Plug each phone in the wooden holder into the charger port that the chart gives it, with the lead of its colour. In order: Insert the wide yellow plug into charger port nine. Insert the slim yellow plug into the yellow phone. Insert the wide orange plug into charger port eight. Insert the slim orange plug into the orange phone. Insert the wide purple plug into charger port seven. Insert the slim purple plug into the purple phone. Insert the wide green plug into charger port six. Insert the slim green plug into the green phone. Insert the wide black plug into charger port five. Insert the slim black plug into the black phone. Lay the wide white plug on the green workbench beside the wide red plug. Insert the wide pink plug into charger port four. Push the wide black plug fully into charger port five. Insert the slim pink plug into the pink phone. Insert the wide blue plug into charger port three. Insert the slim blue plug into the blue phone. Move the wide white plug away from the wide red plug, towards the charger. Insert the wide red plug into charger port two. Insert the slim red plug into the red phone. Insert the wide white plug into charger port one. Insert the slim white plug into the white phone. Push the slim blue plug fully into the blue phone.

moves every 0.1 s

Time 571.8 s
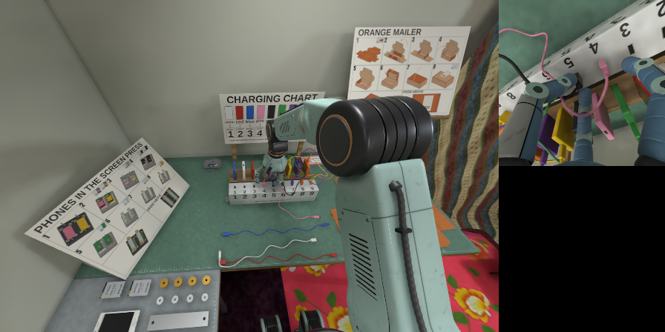C545 R526645375500600500446501584043t500484650i553531647m492509647e540537303

Rm490496500
Rt500494499m491497500
Rt500497498m494501500
Rt500499498m495505500
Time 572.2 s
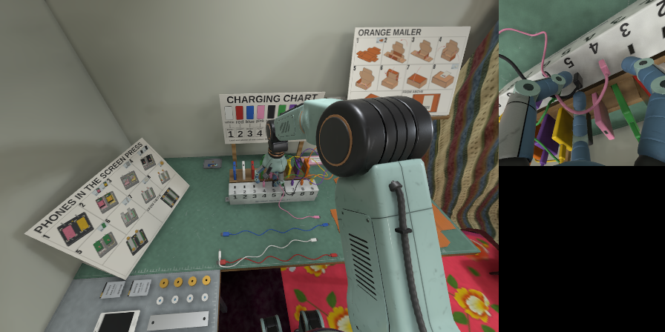C545 R526645375500600500446500584051t500478648i553531647m483506646e541537303

hold
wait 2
Rm500501500
hold
hold
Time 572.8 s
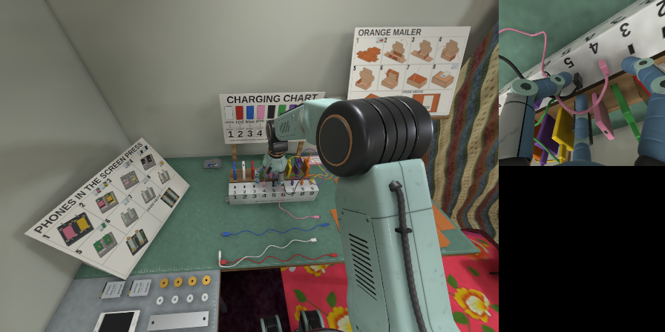C545 R526645375500600500446500584055t500478647i553531647m481511646e541537303

R499494500
R498488500
R493483499
R489483499
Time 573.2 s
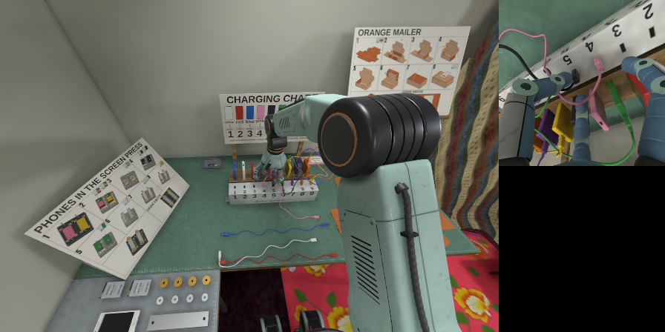C545 R524640375500600500446500584055t500477647i553531647m481511646e540535301

R492489500
R498496500
hold
R500500500
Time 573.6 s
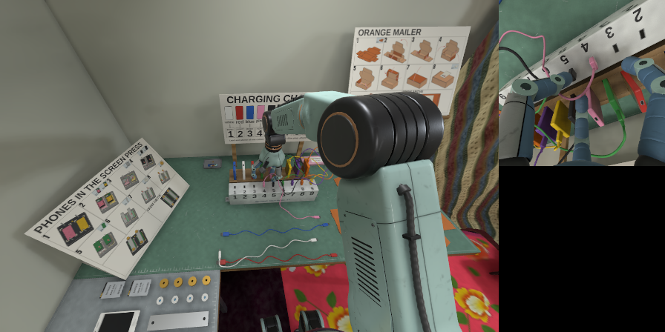C545 R523638374500600500446501584055t500477647i553531647m481511646e540534300

R498498500t500498500i495497500m498501500
R493488499i490494500
R487477496i490494500
R484469484i490494500
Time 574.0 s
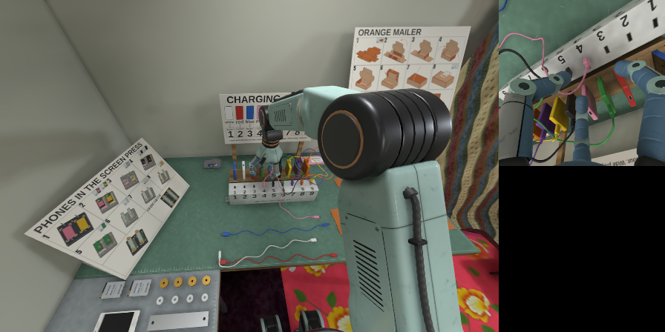C545 R519631373500600500446500584050t500476647i544526647m479512646e539533298

R486467472500503500500i490494500
R496479462500518500500i490494500
R507493457500535500500i490494500
R513500456500545500500i489494500
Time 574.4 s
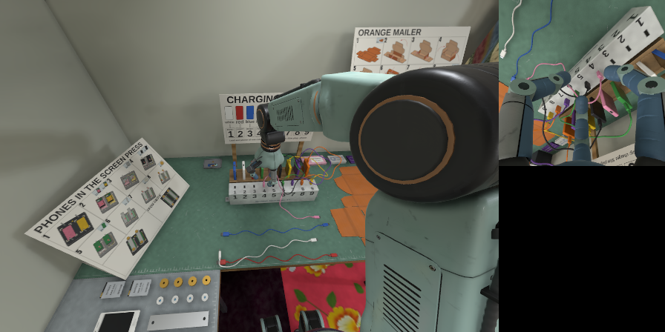C545 R518623359501600501471500596043t500476647i534520647m479512646e541522284

R516502459500549500500i489494500
R523506465500551500500
R531510473500551500500t500504498i497498498m505497498
R537514484500551500500t500500499i496497500m501500500
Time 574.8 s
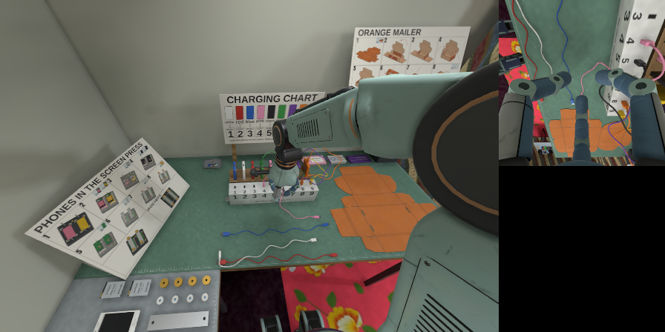C545 R529627342501600501553499585032t500477646i524514646m481511646e546516272

R540516492500552499500t500499500i497498500m500500501
R541517496500551499500t500498501m498501501
R541517497501550499500
R541517497501550499500
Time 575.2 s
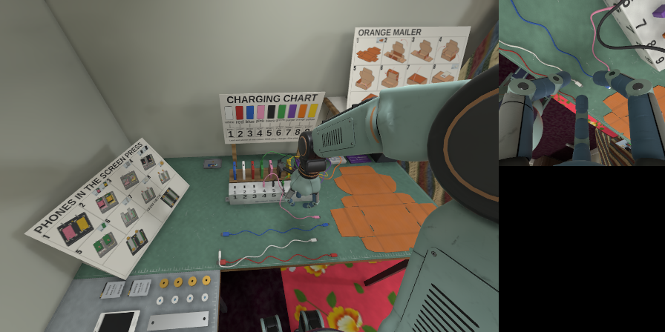C545 R547634340502600500597498523032t500476646i521512647m479512647e549516273

R542518498502551499500
R539520500502550499500
R536523500502550499500
R529530504502551499500
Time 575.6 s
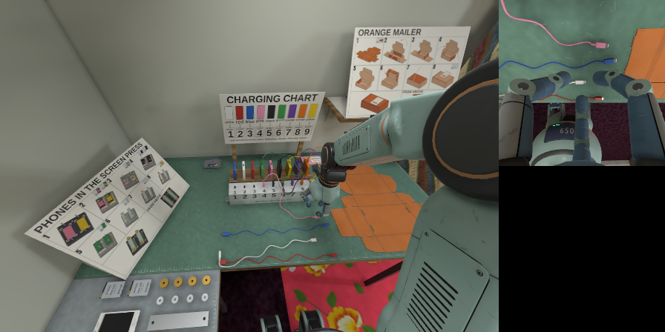C545 R564644340503600500586497449032t500476647i521512647m479512647e554518278

R521536507502548499500
R513537509502535499500
R507533510501519499500
R503526508501509499500
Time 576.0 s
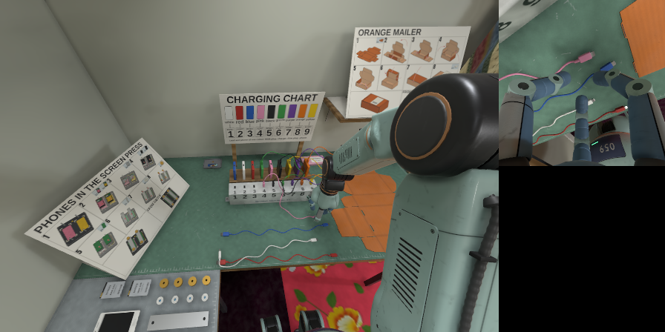C545 R569657343504600500556497417032t500476647i521512647m479512647e557526291

R502519505
R501509502
hold
R500500500
hold
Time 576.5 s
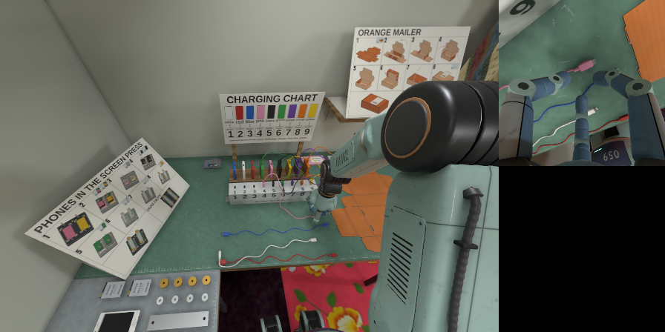C545 R570662344505600500554498416032t500476647i521512647m479512647e557529295

Rt500504501i504502500m503498501
hold
Rt500504501i504502500
Rt500506499i504503500m504498500
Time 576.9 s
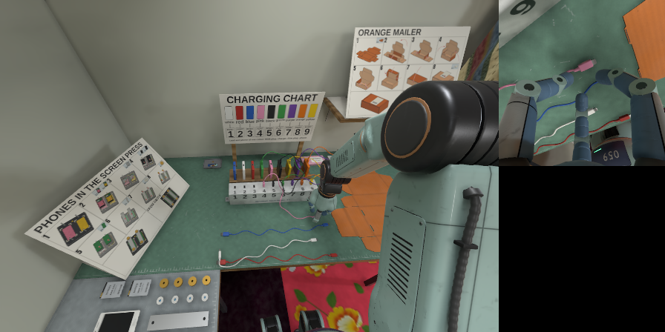C545 R570662344505600500554498416030t500480648i525514647m482510648e557529295

Ri504503500m505498499
Ri504502500m504498499
hold
hold
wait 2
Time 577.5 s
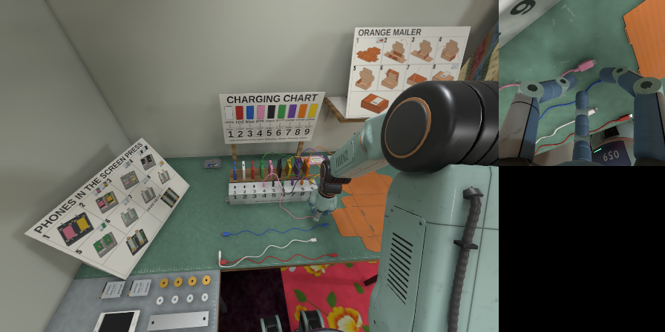C545 R570662344505600500554498416028t500484646i529516647m486508647e557529295

R496507504500504500500
R492514507500507500500
R493516505500505500500
R496514502500503500500
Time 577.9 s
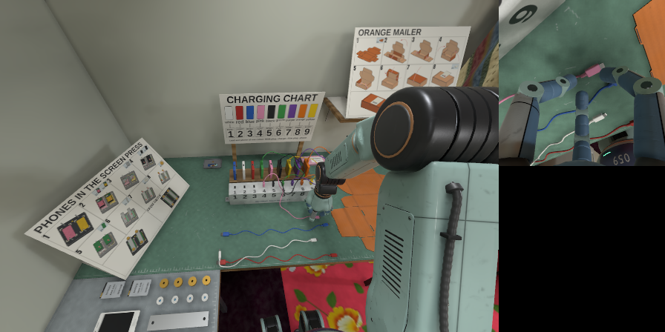C545 R568666346505600500548498413028t500484646i529516647m486508647e557532299

R499510501
R500507501
R501504500
R502504499
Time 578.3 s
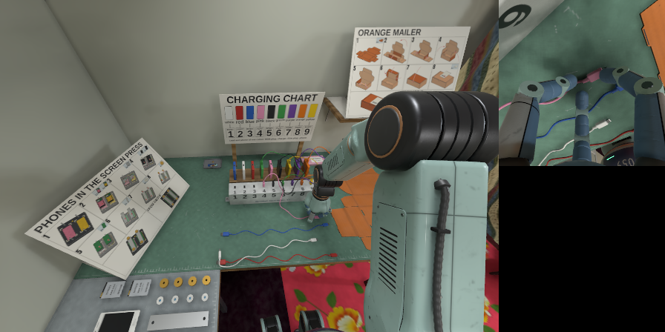C545 R567670347505600500547497412027t500484646i529516646m486508647e557534301

hold
R502503500i501501501
R502503500
hold
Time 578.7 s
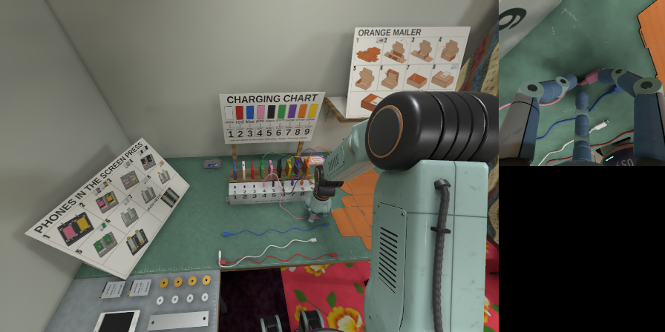C545 R568670347506600500547497412026t500484646i527515645m486508647e557534301

hold
Ri500500501
hold
hold
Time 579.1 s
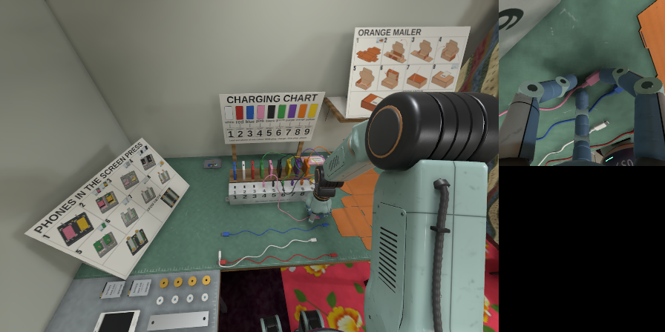C545 R568670347505600500547497412027t500484646i529516646m486508647e557534301

hold
R501501500
hold
hold
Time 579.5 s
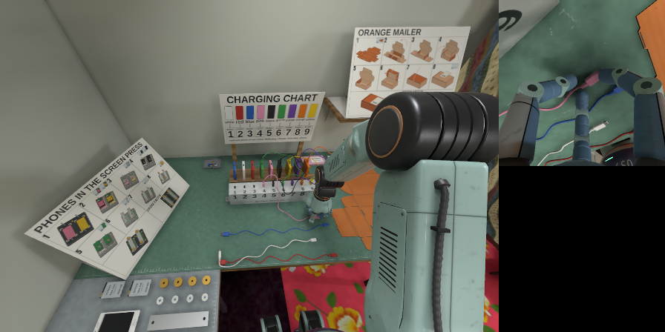C545 R569670347505600500547497412026t500484646i528516646m486508647e557534301

Rt500501500m501499500
R501501500t500505500i497499501m504497500
R502501500m504497500
R503501500t500505500i497498501m505497500
